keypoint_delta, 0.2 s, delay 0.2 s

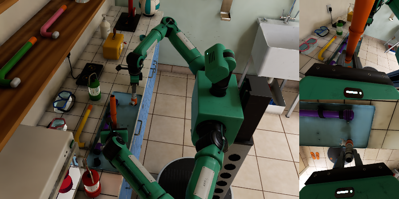R -42 994 1137, 0 100 -1, -8 1 100, 27. L -117 888 754, -11 42 90, 99 1 12, 22. Camera 2022, 3 69 73, 100 -5 0

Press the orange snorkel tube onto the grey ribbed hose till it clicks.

R469472449492500528506500473 L500500500477500496522501502
